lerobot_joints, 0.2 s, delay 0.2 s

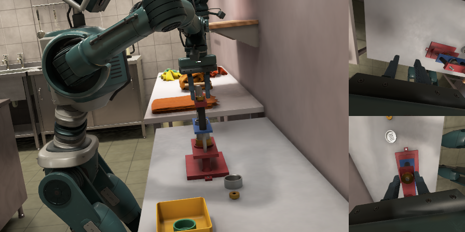R joints 115 29 -106 112 -71 79 -18, 384 -77 264, 0 0 -100, -99 -11 0, 36. L joints 134 55 -117 100 -65 96 -140, 434 295 369, 0 0 -100, 0 -100 0, 38. Torso joints 395. Base. Camera 320 -1334 496, -2 97 -22, 99 -1 -11
{"right_j1.pos": 115.0, "right_j2.pos": 29.0, "right_j3.pos": -106.2, "right_j4.pos": 112.3, "right_j5.pos": -70.8, "right_j6.pos": 79.1, "right_j7.pos": -17.8, "right_grip.pos": 32, "left_j1.pos": 133.8, "left_j2.pos": 55.2, "left_j3.pos": -117.1, "left_j4.pos": 99.9, "left_j5.pos": -65.0, "left_j6.pos": 95.9, "left_j7.pos": -140.1, "left_grip.pos": 35, "t1.pos": 395.4, "forward.pos": 0.0, "left.pos": 0.0, "turn_left.pos": 0.0}

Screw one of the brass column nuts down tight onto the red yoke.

{"right_j1.pos": 115.0, "right_j2.pos": 29.0, "right_j3.pos": -106.2, "right_j4.pos": 112.3, "right_j5.pos": -70.8, "right_j6.pos": 79.1, "right_j7.pos": -17.9, "right_grip.pos": 0, "left_j1.pos": 133.7, "left_j2.pos": 55.2, "left_j3.pos": -117.1, "left_j4.pos": 99.8, "left_j5.pos": -65.0, "left_j6.pos": 95.9, "left_j7.pos": -140.1, "left_grip.pos": 35, "t1.pos": 395.4, "forward.pos": -0.1, "left.pos": -0.2, "turn_left.pos": 0.0}
